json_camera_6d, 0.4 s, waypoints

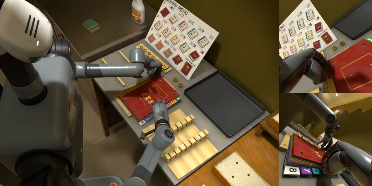R 81 78 1202, -1 -4 100, -3 -100 -4, 12, tips 17 33 123, 25 61 125, 6 61 124, -14 61 121. L 79 -93 1321, -1 61 79, -76 51 -40, 16, tips 17 -30 123, 25 -62 123, 6 -63 124, -13 -41 60. Base. Camera 1042, -1 -61 -79
{"right": {"position": [0.081, 0.078, 1.202], "rotation": [-1.000, 0.028, -0.008, -0.028, -0.999, -0.039], "gripper": 0.012, "thumb": [0.017, 0.033, 0.123], "index": [0.025, 0.061, 0.125], "middle": [0.006, 0.061, 0.124], "ring": [-0.014, 0.061, 0.121]}, "left": {"position": [0.079, -0.093, 1.321], "rotation": [0.649, 0.604, -0.462, -0.761, 0.512, -0.400], "gripper": 0.016, "thumb": [0.017, -0.030, 0.123], "index": [0.025, -0.062, 0.123], "middle": [0.006, -0.063, 0.124], "ring": [-0.013, -0.041, 0.060]}, "base": [0.000, 0.000, 0.000]}

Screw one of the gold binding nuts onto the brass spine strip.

{"right": {"position": [0.081, 0.077, 1.203], "rotation": [-1.000, 0.027, -0.009, -0.027, -0.999, -0.039], "gripper": 0.011, "thumb": [0.018, 0.034, 0.123], "index": [0.025, 0.062, 0.125], "middle": [0.006, 0.060, 0.124], "ring": [-0.013, 0.061, 0.121]}, "left": {"position": [0.080, -0.093, 1.324], "rotation": [0.552, 0.663, -0.506, -0.834, 0.435, -0.339], "gripper": 0.001, "thumb": [0.022, -0.066, 0.106], "index": [0.024, -0.046, 0.117], "middle": [0.006, -0.045, 0.116], "ring": [-0.013, -0.041, 0.058]}, "base": [0.000, 0.000, 0.000]}
